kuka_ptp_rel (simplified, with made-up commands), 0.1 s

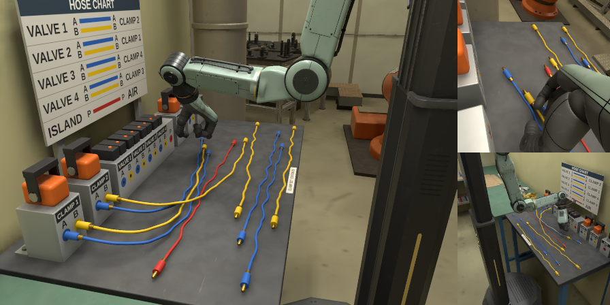R joints 7 4 93 -29 -101 130, 492 -158 58, 34 -5 -94, -69 -69 -21, 12, tips 23 35 129, 23 78 131, 8 52 89, -14 48 79. Torso joints 830. Base. Camera 154 866 462, 19 -90 -39, -98 -21 0

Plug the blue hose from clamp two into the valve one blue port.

PTP_REL {A1 2.33, A2 0.44, A3 -1.79, A4 -1.17, A5 1.90, A6 0.17}
GRIP(11.8)
